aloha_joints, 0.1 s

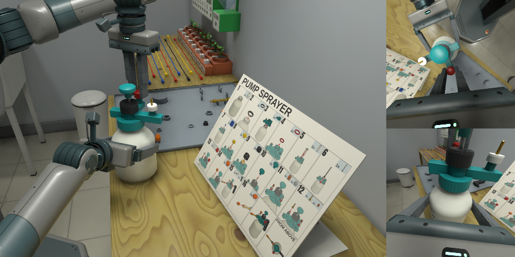R joints 55 23 -77 118 -118 38 -1, 457 189 93, 2 91 -41, 100 -2 -1, 117. L joints 108 53 -90 128 107 -95 -28, 456 248 228, 0 0 -100, -97 24 0, 25. Torso joints 631. Base. Camera 836 -485 593, -25 82 -51, 96 29 0
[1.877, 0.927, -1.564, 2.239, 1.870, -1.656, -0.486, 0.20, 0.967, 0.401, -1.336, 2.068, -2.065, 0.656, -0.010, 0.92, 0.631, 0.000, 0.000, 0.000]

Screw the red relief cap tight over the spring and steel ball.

[1.824, 0.926, -1.500, 2.241, 1.859, -1.691, -1.189, 0.15, 0.968, 0.400, -1.337, 2.067, -2.064, 0.659, -0.010, 0.84, 0.631, 0.000, 0.000, 0.000]
